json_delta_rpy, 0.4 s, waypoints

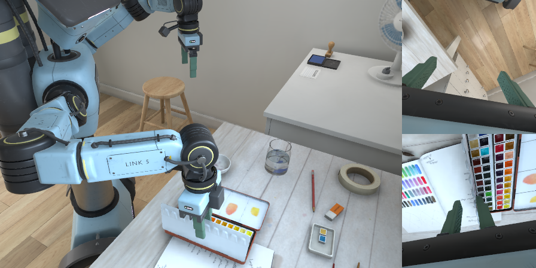R 315 -622 107, 4 -10 -99, 63 78 -5, 26. L 418 -62 234, 0 0 -100, 0 100 0, 110. Camera 191 -1034 664, 22 78 -58, 96 -26 1

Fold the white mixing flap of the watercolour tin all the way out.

{"right": {"position": {"x": -31.6, "y": -7.2, "z": -12.9}, "rotation": {"roll": 9.9, "pitch": -13.7, "yaw": -1.7}}, "left": {"position": {"x": -0.2, "y": -0.1, "z": 0.1}, "rotation": {"roll": 0.0, "pitch": -0.1, "yaw": 0.0}}}
